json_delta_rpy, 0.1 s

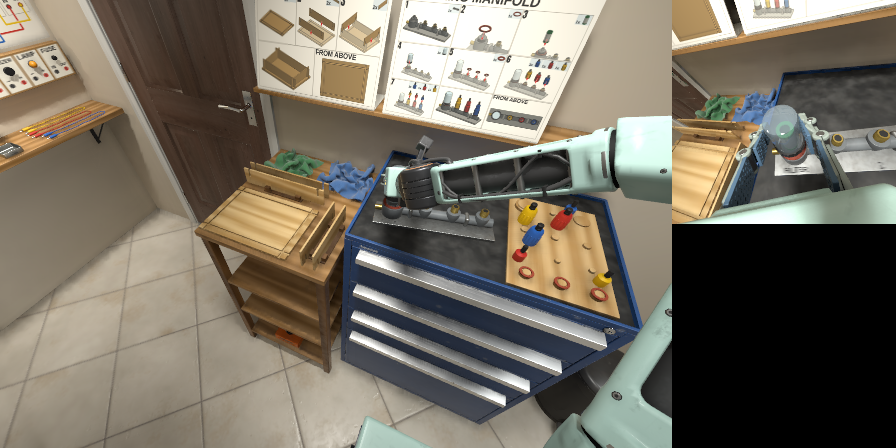R 618 262 134, 77 27 -58, 33 -95 0, 49. Base. Camera -6 167 608, 63 28 -72, 40 -92 0

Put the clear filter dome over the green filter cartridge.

{"arm": {"position": {"x": 0.7, "y": -0.2, "z": -1.6}, "grip": 0.29}}
